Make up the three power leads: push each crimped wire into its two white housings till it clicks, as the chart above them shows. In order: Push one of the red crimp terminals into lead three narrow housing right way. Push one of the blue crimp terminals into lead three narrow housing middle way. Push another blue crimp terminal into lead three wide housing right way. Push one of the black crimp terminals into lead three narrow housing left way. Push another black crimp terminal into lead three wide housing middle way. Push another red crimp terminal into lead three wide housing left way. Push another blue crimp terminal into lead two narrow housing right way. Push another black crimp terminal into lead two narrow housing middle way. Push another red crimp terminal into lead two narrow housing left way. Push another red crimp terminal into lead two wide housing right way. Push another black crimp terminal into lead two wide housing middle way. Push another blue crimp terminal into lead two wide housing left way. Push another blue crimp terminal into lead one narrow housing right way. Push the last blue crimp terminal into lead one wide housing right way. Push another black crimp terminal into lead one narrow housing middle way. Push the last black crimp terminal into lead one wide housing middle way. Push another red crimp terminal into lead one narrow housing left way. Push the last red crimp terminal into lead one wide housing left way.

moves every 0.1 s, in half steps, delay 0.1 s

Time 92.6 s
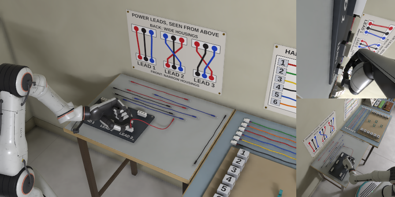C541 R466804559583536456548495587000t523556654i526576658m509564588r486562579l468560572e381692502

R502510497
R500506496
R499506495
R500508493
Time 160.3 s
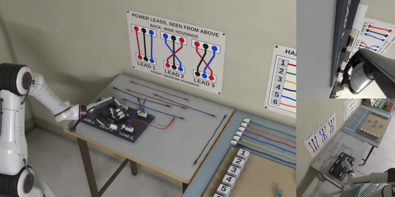C541 R461806562582536456549495587000t523557655i527573657m510564588r485561579l468560572e379693505

hold
R500508496t503514493i503487492
R500506496t500502499i500497499
R500504496t500499500i500501500l500500501
R500502496t500498500i500502500l500500501
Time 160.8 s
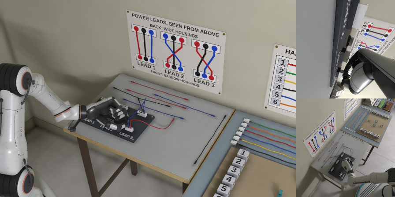C541 R461806562582536456549495587000t523557655i527573657m510564588r485561579l468560572e379693505

R500500496t500497500i500502500l501500500
Rt500497500i500503500l501500500
R501498498t501493500i499510500m500498504r500498503l501498503
R501494498i498512500m500499506r500498505l501499505
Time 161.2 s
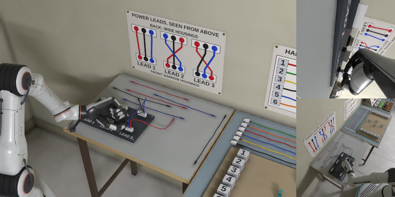C541 R461806562582536455549495587000t523554655i527575656m509564588r485561579l468560572e379693505

R504488498499500502500t501497500m499501510r501497510l501497508
R504484498495498504500i500502500m499500509l501499505
R504484498494498506500i500498500m500501506r500500505l500501504
R504484498496500507500m500500503r500500503l501500502
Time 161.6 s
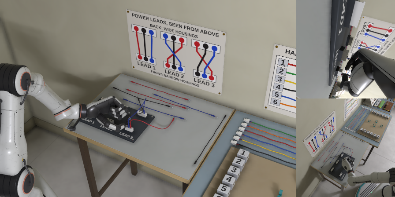C541 R462804562582536455549498587004t524549655i525587656m509563598r486558588l469556580e379692503

R502490497m500500503r500500503l501500502
hold
Rm500500503r500499502l500499502
Rm500500502r500499502
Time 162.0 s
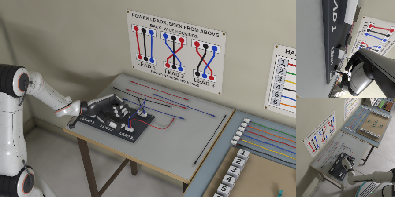C541 R462802561581538454549501587003t524549655i525585657m509563602r486558592l469557582e379691500

Rm500499502
Rl501499501
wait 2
R499500497500498500500
R496504495503496499500
R494506494503494499500
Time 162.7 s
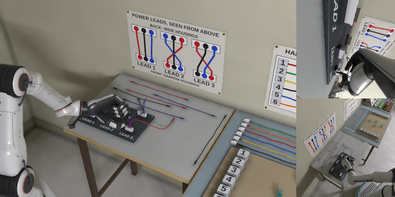C541 R462802561581538455548501588002t524549655i525584657m509561605r486557594l470555585e379691500

R494508494503492499500
R494508494503492502500
R494506494503494502500
R492506493504494500500
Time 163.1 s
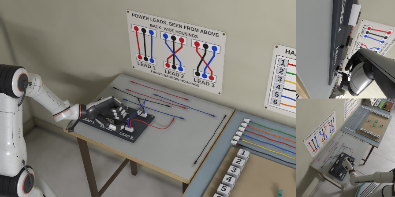C541 R461804561583539460544499590002t524549655i525584657m509561605r486557594l470555585e378690499

R491508495504492500500
R494508494503492499500
R496508495503494499500
R494508494503494502500
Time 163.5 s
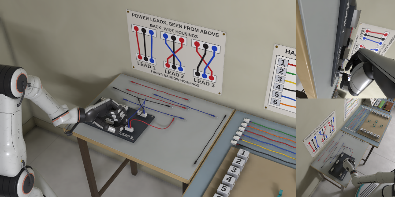C541 R459806561585540466539496592002t524549655i525584657m509561605r486557594l470555585e378689498

R501498498500502500500
hold
hold
hold
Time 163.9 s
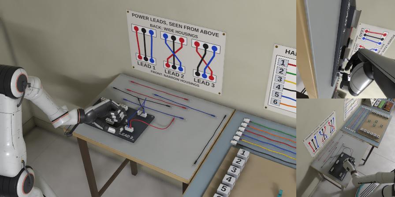C541 R459806560585540466538496592002t524549655i525585657m509561605r486557594l470555585e378690498

hold
hold
R494500494499496502500
R490502489501494503500
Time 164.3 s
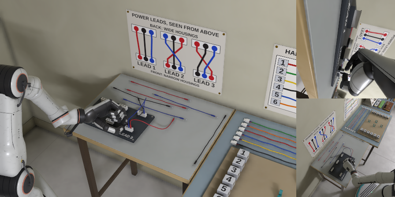C541 R459806560585540467538496592002t524549655i525585657m509561605r486557594l470555585e378690498

R492504490
R499504497
hold
hold
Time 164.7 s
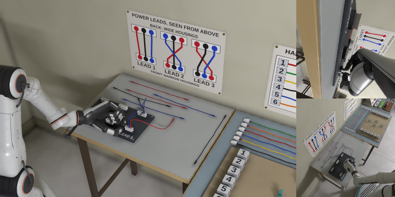C541 R458807560586541469536496593002t524549655i525585657m509561605r486557594l470555585e378689496

hold
R499498497
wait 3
Rt500505500i500495500
hold
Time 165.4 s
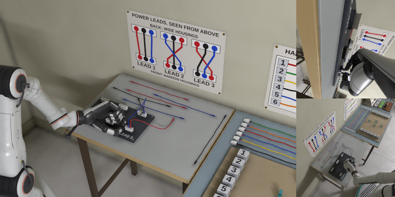C541 R458807559586541469536496593002t524549655i525585657m509561605r486557594l470555585e378689496

Ri500495500
Rt501503500i501495500
Rt501503500i501495500
Rt500504500i501495500
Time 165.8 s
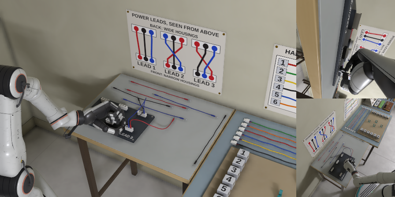C541 R458807559586541469536496593000t524554655i526579657m509561605r486557594l470555585e378689496

Rt500504500
Rt500502498i500497498r500500499
Rt501503497i501495497m500500496r500500496l501501497
Rt501504496i501495496m500500495l501501496
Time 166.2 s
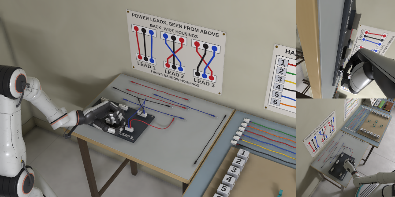C541 R458807560586541469536496593000t524557656i527576658m509561605r486557594l470555585e378689496

Rt501507497i501493497r500500496
R501496498t501508497m500500495r500500496l500500496
R501490498i501493497r500500496
R501482498t501509495i501492496m500500496r500501496l500501497
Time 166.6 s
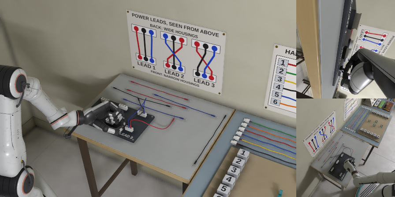C541 R458807559586541469536496593000t525556655i526575657m509562599r486557589l470556580e378689496

R499472497t501508496i501494497m500500496r500501496l501501497
R500468500500502500500m500500496r500501496l501501497
R504466505497508501500m500501496l500501497
R510470511496514500500m500501497r499501497
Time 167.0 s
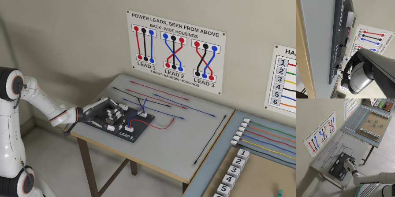C541 R458802559586541468536496593000t524556655i526575657m509562593r486557584l470557576e376687492

R517478515496516500500i501493496m500501497r499502498l500501498
R518488517497514501500t501510495i502491495m500501498l500501498
R515494514497510501500r500502499l500501499
R509496508498506499500t501511494r500502499
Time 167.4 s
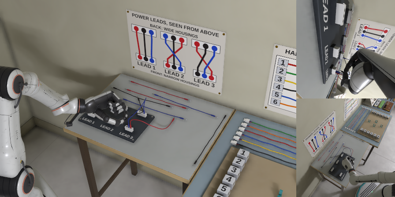C541 R461797562581540458546499589000t524556655i526575657m509563590r486559581l469559573e377688494

Rt501509495i501492496r500502498
Rt501508496i501493497
hold
hold
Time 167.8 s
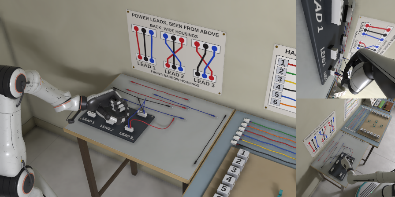C541 R462797563580539455549500587000t524556655i526575657m509563589r486561579l469559572e378689497

Ri501494496
hold
hold
hold
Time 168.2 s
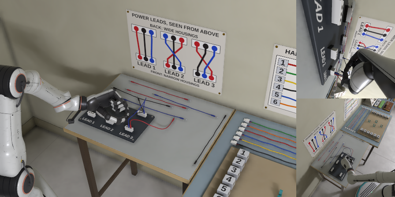C541 R462797563581539455549500587000t524556655i526575657m509563589r486561579l469559572e378689497

R500500496498500499500
R502504492498500496500
R502506489496502495500
R502506489
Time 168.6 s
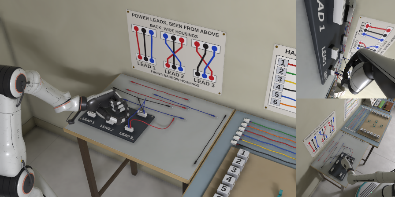C541 R462797563581538455548500587000t524556655i526575657m509563589r486561579l469559572e378689497

R501504491
R502504492
R500504496
R499504497
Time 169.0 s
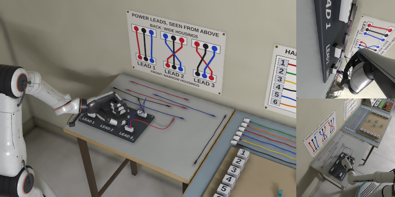C541 R462799561581536454549501587000t524556655i526575657m509563589r486561579l469559572e378690498

R499504497
R501504498
R501504498
hold
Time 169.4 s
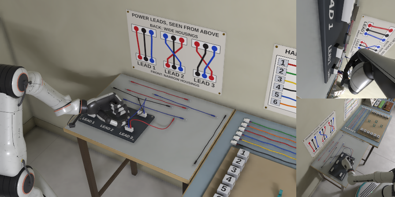C541 R462800561581536454549501587000t524556655i526575657m509563589r486561579l469559572e378690499

R499502497
R499504497
R498504499
R500502500
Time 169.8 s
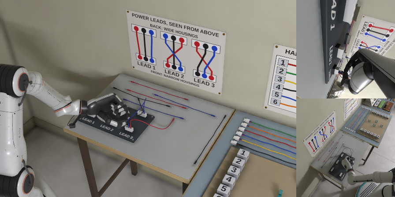C541 R462801561581536454549501587000t524556655i526575657m509563589r486561579l469559572e379691500

R500502500
hold
hold
hold
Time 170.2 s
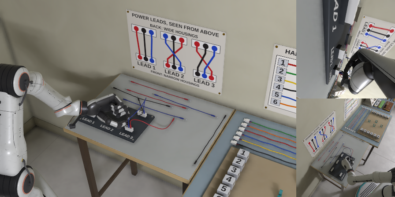C541 R462802562581536454549501587000t524556655i526575657m509563589r486561579l469559572e379691501

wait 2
Rt501509495i502492496r499500500
Rt501512493i502490494
R499500497
R499502497i502489494
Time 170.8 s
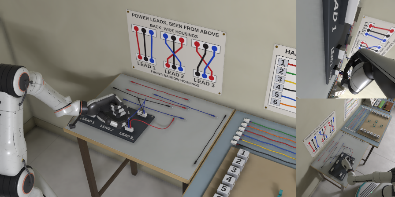C541 R462802562581536454549501587000t525556655i527575657m509563589r485561579l469559572e379691501

hold
R501502498
R498502499
hold
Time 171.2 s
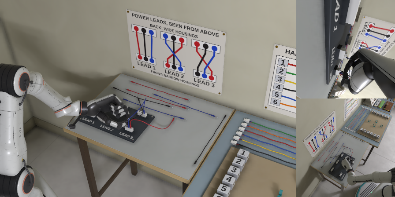C541 R462802562581536454549501587000t524556655i527575657m509563589r485561579l469559572e379691501

R498500499
hold
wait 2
R499500497
R499502497
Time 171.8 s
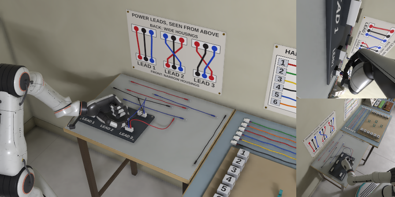C541 R462803562581536454549501587000t524556655i527575657m509563589r485561579l469559572e379691502

hold
R501502498
hold
hold
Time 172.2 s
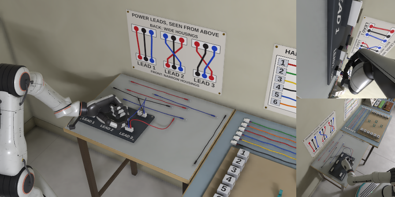C541 R462803562581536454549501587000t524556655i527575657m509563589r485561579l469559572e379692502

Rt503516491i502487492
Rt503518489i502484490
Rt503521488i503482489
R499502497t504523486i503480487
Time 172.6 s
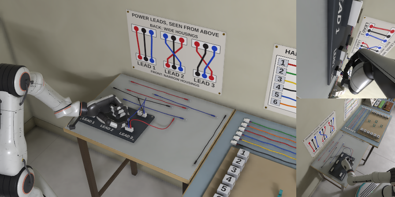C541 R462803562581536454549501587000t524556655i527575657m509563589r485561579l469559572e379692502

Rt504525485i502478486
hold
hold
Ri504478485
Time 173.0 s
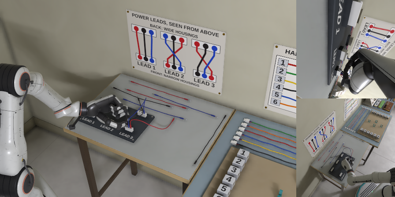C541 R461803562581536454549500587000t524557655i527575657m509563589r485561579l469559572e379692502

R504502498501500498500
R504504498502498497500
R503506499502498497500
R501506498504500498500
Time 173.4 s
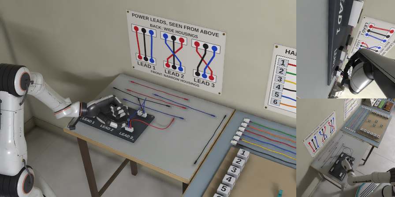C541 R462803562582536455549499587000t523557655i527575658m509563589r485561579l469559572e379692503

R500506496504500498500
R499508495
R500510493501500498500
R498510492501500498500
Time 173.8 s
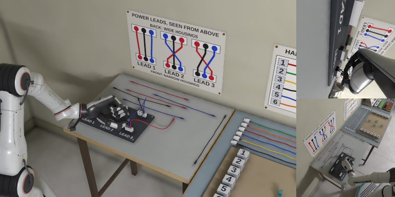C541 R462804562582536456548496587000t523557655i527575658m509563589r485561579l469559572e379692503

R500512493501500498500t506524486i505476484
hold
R500514496
R500514496
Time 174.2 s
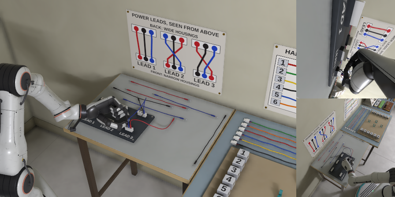C541 R462804562583536457548495587000t521558655i526575658m509563589r485561579l469559572e379692504

R500514493
R499516490
hold
R500516488
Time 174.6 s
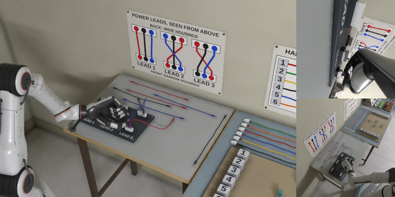C541 R462805562583536457548494587000t519559654i526575658m509563589r485561579l469559572e379693504

hold
R501514491
R501514491
hold
